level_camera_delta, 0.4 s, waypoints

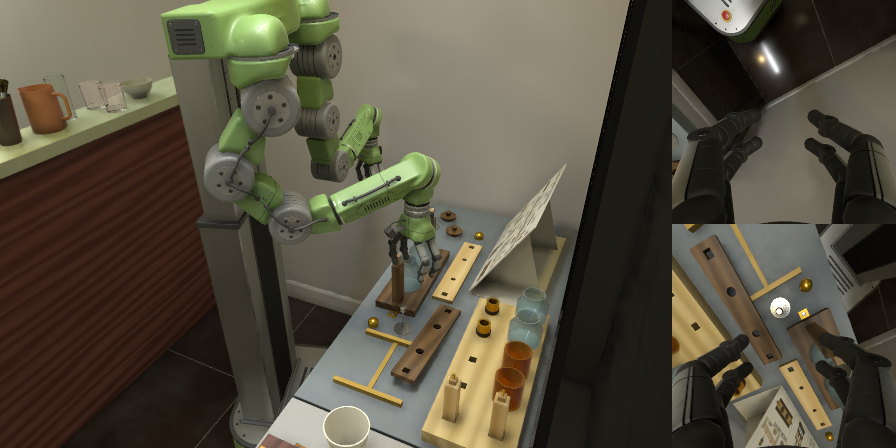R 147 730 1007, -4 100 -3, -57 0 82, 77, tips 19 -46 147, 18 46 147, -18 46 147, -18 -47 147. L 78 814 1653, 0 100 0, -52 0 85, 51, tips 19 34 146, 18 -34 146, -18 -34 146, -18 33 146. Base. Camera 878, -3 51 86, 100 6 0

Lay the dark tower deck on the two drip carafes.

R538623426497456503501t500500500i500500500m500500500r500500500 L500500500500500500501t500500500i500500500m500500500r500500500 B500500500
